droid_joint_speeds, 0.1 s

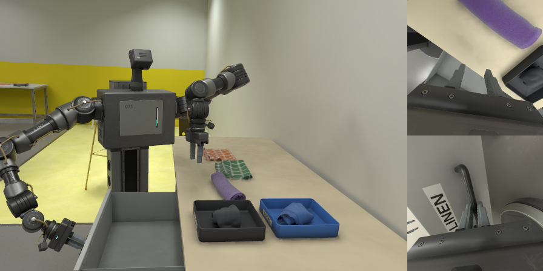R joints 42 64 -85 87 -12 32 -48, 471 -322 684, 30 82 -49, -17 -46 -87, 12. L joints 121 20 -109 115 -70 23 99, 462 135 981, 0 0 -100, 100 8 0, 45. Torso joints 655. Base. Camera 1662 -485 1385, -86 47 -22, 47 88 5

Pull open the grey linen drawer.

[-0.02, 0.03, 0.00, -0.01, 0.01, 0.03, -0.01, 0.93, 0.00, 0.00, -0.01, -0.01, 0.00, 0.00, -0.01, 0.59, 0.000, 0.000, 0.000, 0.00]
